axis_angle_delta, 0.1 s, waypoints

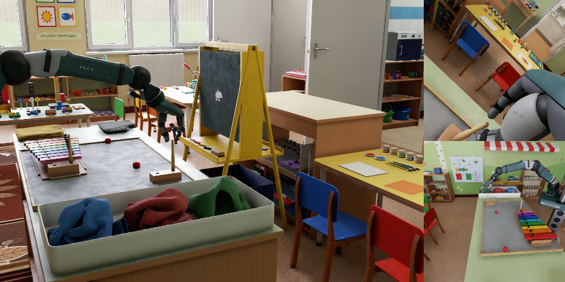R 618 501 160, 0 0 -100, 75 67 0, 10, tips 15 29 124, 15 64 125, 7 44 74. Base. Camera 1122 -930 534, -24 94 -25, 97 25 0

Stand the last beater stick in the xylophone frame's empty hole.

position: 0.0 0.0 -1.7; rotation: 0.94 0.29 0.16 0.4; gripper: 1.0; thumb: 0.0 0.0 0.0; index: 0.0 0.0 0.0; middle: 0.0 0.0 0.0
base: 0.0 0.0 0.0
